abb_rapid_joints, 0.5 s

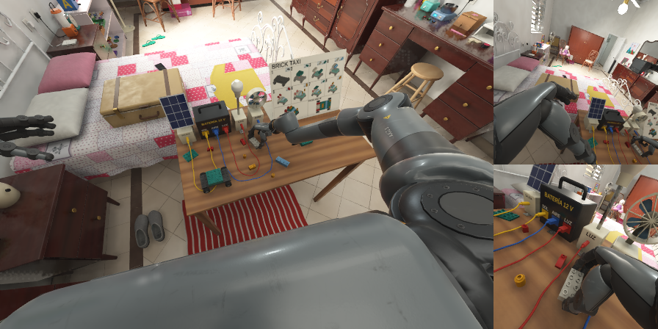R joints 62 48 -112 66 17 10 99, 626 -180 21, -13 27 -95, 92 38 -1, 57, tips 16 11 124, 27 84 125, 6 84 124, -13 41 60. L joints -67 85 45 110 -22 30 167, 467 389 395, 24 -77 -59, -95 -30 1, 96, tips 17 13 122, 29 -106 123, 6 -107 125, -18 -107 121. Torso joints 749. Camera 115 -15 707, 49 -11 -86, -22 -97 0
T_ROB_R: MoveAbsJ [62.0,48.2,-112.3,65.6,16.6,10.4,98.9], vmax, fine, tool0;
T_ROB_R: g_MoveTo 56.9;
T_ROB_R: Set_thumb [16.2,10.5,123.7];
T_ROB_R: Set_index [26.9,83.9,124.9];
T_ROB_R: Set_middle [5.6,83.9,124.4];
T_ROB_R: Set_ring [-13.3,40.6,60.4];
T_ROB_L: MoveAbsJ [-67.4,85.4,45.1,109.7,-21.5,30.4,166.9], vmax, fine, tool0;
T_ROB_L: g_MoveTo 96.0;
T_ROB_L: Set_thumb [16.9,12.7,122.0];
T_ROB_L: Set_index [29.1,-106.0,123.5];
T_ROB_L: Set_middle [5.6,-106.9,124.6];
T_ROB_L: Set_ring [-18.0,-107.0,121.0];
Set_torso [749.3];

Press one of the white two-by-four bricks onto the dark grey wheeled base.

T_ROB_R: MoveAbsJ [62.6,55.7,-108.5,78.1,19.0,12.6,102.5], vmax, fine, tool0;
T_ROB_R: g_MoveTo 42.3;
T_ROB_R: Set_thumb [21.3,55.0,110.7];
T_ROB_R: Set_index [24.9,59.9,120.9];
T_ROB_R: Set_middle [5.6,60.8,118.4];
T_ROB_R: Set_ring [-13.3,41.6,57.4];
T_ROB_L: MoveAbsJ [-67.4,85.4,45.2,109.7,-21.6,30.4,167.0], vmax, fine, tool0;
T_ROB_L: Set_thumb [16.8,12.6,122.0];
